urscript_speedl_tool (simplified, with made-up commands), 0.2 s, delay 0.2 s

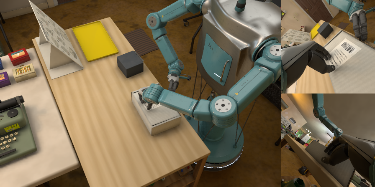R 150 1098 912, -23 50 -84, -13 -87 -48, 19, tips 16 30 125, 21 63 125, 4 64 125. L 22 1051 830, 0 100 0, 42 0 -91, 30, tips 15 -24 124, 21 -70 126, 4 -70 125. Base. Camera 1899, 0 76 65, 100 1 0

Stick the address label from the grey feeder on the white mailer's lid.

right: speedl(in_tool([0.000, 0.000, 0.000, 0.00, 0.00, 0.00]), a=5)
right: rq_move(204)
right: set_thumb([0.000, 0.000, 0.000])
right: set_index([0.000, 0.000, 0.000])
right: set_middle([0.000, 0.000, 0.000])
left: speedl(in_tool([0.107, -0.003, 0.001, 0.00, 0.00, 0.00]), a=5)
left: rq_move(174)
left: set_thumb([0.000, 0.000, 0.000])
left: set_index([-0.001, 0.006, 0.000])
left: set_middle([0.000, 0.000, 0.000])
set_base([0.000, 0.000, 0.00])
